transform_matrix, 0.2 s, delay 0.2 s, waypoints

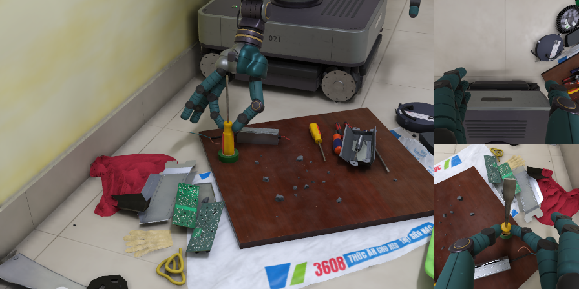R 18 -754 138, -3 -59 -81, -100 1 3, 17, tips 0 -26 231, 37 125 232, 0 20 234, -37 125 232. L 449 -46 338, 0 0 -100, 0 -100 0, 202, tips 0 120 232, 37 -117 234, 0 -117 234, -37 -117 234. Camera 573 -2116 963, -34 78 -52, 92 39 -3
right matrix: 0.011 -1.000 -0.029 0.018 -0.808 0.008 -0.589 -0.754 0.589 0.030 -0.808 0.138; gripper: 0.017; thumb: 0.000 -0.026 0.231; index: 0.037 0.125 0.232; middle: 0.000 0.020 0.234; ring: -0.037 0.125 0.232
left matrix: 1.000 -0.001 -0.002 0.449 -0.001 -1.000 0.002 -0.046 -0.002 -0.002 -1.000 0.338; gripper: 0.202; thumb: 0.000 0.120 0.232; index: 0.037 -0.117 0.234; middle: 0.000 -0.117 0.234; ring: -0.037 -0.117 0.234

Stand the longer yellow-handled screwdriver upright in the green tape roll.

right matrix: 0.012 -0.999 -0.030 0.018 -0.810 0.008 -0.587 -0.752 0.587 0.031 -0.809 0.136; gripper: 0.020; thumb: 0.000 -0.027 0.231; middle: 0.000 0.021 0.234; ring: -0.037 0.124 0.232
left matrix: 1.000 0.000 -0.001 0.449 0.000 -1.000 0.001 -0.045 -0.001 -0.001 -1.000 0.338
